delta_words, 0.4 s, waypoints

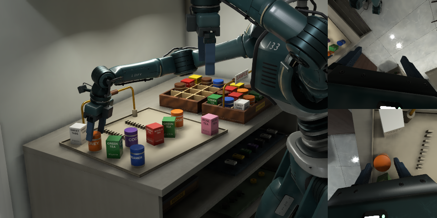R -254 705 1699, -21 97 9, 42 0 91, 62. L 88 339 1229, 0 100 0, 7 0 -100, 110. Base. Camera 776, -1 35 94, 100 3 0

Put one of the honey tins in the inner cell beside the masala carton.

R left 3 down 9 away 1 tipaway 0 L right 0
